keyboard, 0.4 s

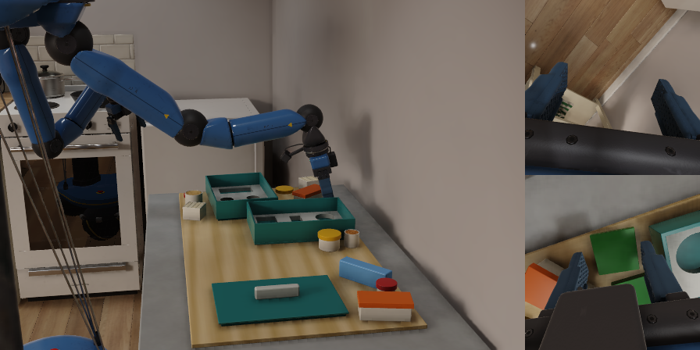R 177 571 1732, 24 97 0, 0 0 -100, 61. L -473 509 2293, 23 93 28, 70 -35 62, 94. Base. Camera 627, 0 28 96, 100 1 0

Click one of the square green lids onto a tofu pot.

R> a3 f25 s1 x1
